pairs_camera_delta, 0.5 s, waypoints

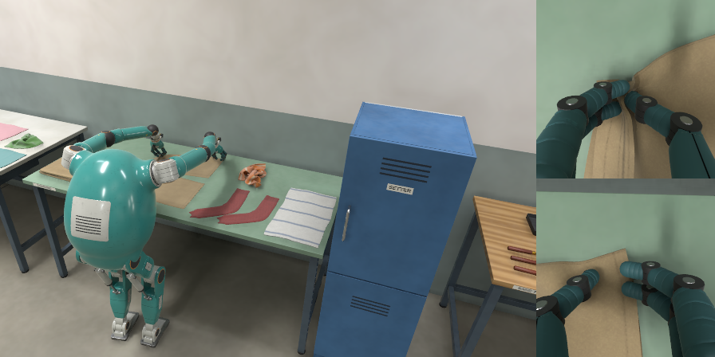R -312 -134 2587, 19 50 84, 95 11 -28, 22, tips 0 -37 148, 12 3 140, -12 3 140. L -714 -156 2593, -1 61 79, 95 25 -18, 0, tips 0 7 144, 12 -4 147, -12 -11 142. Base. Camera 2030, 5 -86 -51

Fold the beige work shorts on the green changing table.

R: position x=+0 y=+2 z=+1 rotation rx=-0.2 ry=+0.1 rz=-0.2 grip=+42 thumb thumb_x=+0 thumb_y=-6 thumb_z=-3 index index_x=+0 index_y=+36 index_z=+7 middle middle_x=+0 middle_y=+37 middle_z=+7 | L: position x=+0 y=+2 z=+2 rotation rx=-0.1 ry=+0.0 rz=+0.0 thumb thumb_x=+0 thumb_y=-26 thumb_z=-17 index index_x=+0 index_y=+26 index_z=-15 middle middle_x=+0 middle_y=+10 middle_z=-5 | base forward=+0 left=+0 turn_left=+0.0
